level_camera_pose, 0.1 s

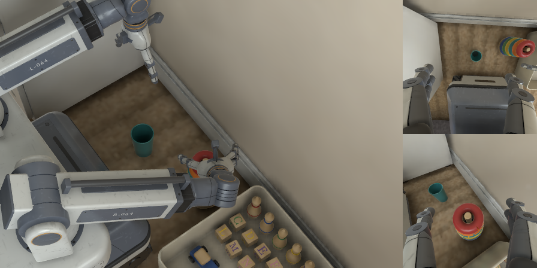R 80 1596 848, -11 66 74, 99 -1 16, 126, tips 0 -75 146, 12 74 147, -12 74 147. L -113 1434 1041, 0 100 0, 60 0 -80, 126, tips 0 75 145, 12 -74 147, -12 -74 147. Camera 1841, 3 87 50, 100 -4 0
R520899462489566574599499516126t500500500i500500500m500500500 L472859510500600500560500420126t500500500i500500500m500500500

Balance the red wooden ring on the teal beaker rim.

R520900462
